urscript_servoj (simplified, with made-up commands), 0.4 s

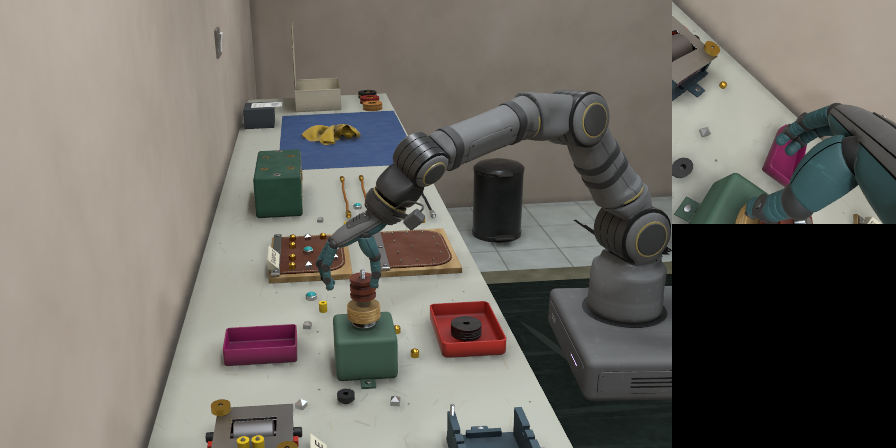R joints -20 26 14 74 -32 53 47, 559 233 180, 0 0 -100, 100 -5 0, 54, tips 13 6 105, 20 72 106, 5 72 106. Torso joints 458. Base. Camera 530 1331 691, 4 -93 -35, -100 -3 -4
servoj([-0.3504, 0.4472, 0.2421, 1.2877, -0.5670, 0.9321, 0.8255])
rq_move(84)
set_thumb([0.013, 0.006, 0.105])
set_index([0.020, 0.072, 0.106])
set_middle([0.005, 0.072, 0.106])
set_torso([0.458])
set_base([0.000, 0.000, 0.0000])

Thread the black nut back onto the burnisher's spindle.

servoj([-0.4505, 0.6653, 0.2244, 1.2546, -0.7288, 0.8149, 1.0457])
rq_move(83)
set_index([0.020, 0.073, 0.106])
